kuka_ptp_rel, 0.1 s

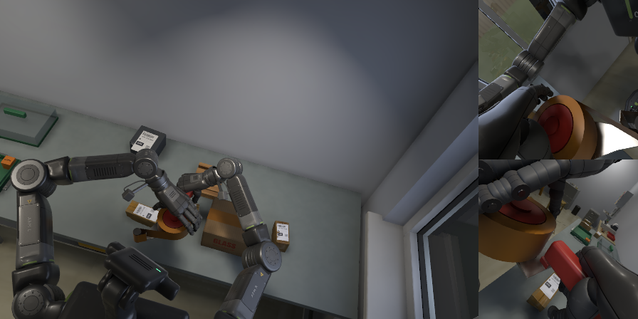R joints 82 16 -56 66 111 -90 -52, 503 4 214, -19 18 -96, -23 95 22, 0, tips 7 15 123, 14 29 75, 4 31 76, -9 27 72, -19 28 70. L joints 112 31 -90 99 133 -66 -45, 392 -2 280, -1 -7 -100, 32 94 -7, 96, tips 15 27 115, 21 -121 115, 4 -121 116, -13 -121 112, -28 -117 93. Torso joints 244. Base. Camera -202 -169 1387, 63 2 -77, 22 -96 16

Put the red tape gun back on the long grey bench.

; hold
